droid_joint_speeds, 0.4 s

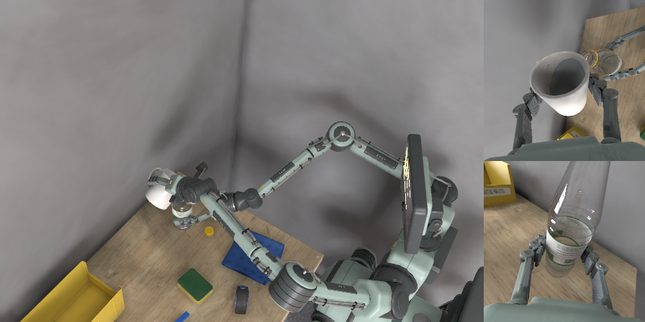R joints 103 -2 -119 74 23 -32 -77, 746 229 68, 78 53 -34, 56 -83 0, 60. L joints -41 140 40 78 122 -40 130, 764 275 227, 69 -20 -69, -71 -36 -61, 77. Torso joints 249. Camera 139 961 1402, 32 -58 -75, -84 -55 7

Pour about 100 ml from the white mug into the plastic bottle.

[0.01, 0.00, 0.00, 0.00, 0.01, 0.00, 0.00, 0.51, 0.00, 0.00, 0.07, 0.07, -0.34, -0.02, 0.07, 0.41, -0.004]
